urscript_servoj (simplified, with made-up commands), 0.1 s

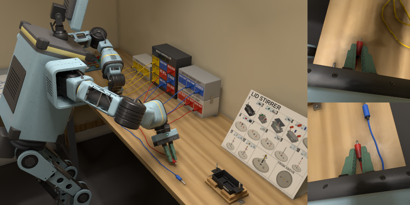R joints 111 76 -116 116 -132 91 -40, 382 -531 28, 0 -61 -79, -100 0 -1, 12. L joints 117 8 -121 105 -91 97 8, 380 134 29, -1 61 -79, 100 1 0, 12. Torso joints 423. Base. Camera -340 -1568 970, 46 76 -47, 86 -51 0
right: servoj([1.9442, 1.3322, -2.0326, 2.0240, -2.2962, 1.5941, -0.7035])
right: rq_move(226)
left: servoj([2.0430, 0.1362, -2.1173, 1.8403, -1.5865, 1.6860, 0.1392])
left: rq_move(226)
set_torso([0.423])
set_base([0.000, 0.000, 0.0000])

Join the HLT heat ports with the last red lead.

right: servoj([2.0065, 1.3899, -1.9782, 2.1074, -2.2633, 1.6659, -0.7812])
right: rq_move(254)
left: servoj([2.1124, 0.1509, -2.0591, 1.9001, -1.5365, 1.7260, 0.1267])
left: rq_move(255)
set_base([0.000, 0.000, -0.0001])
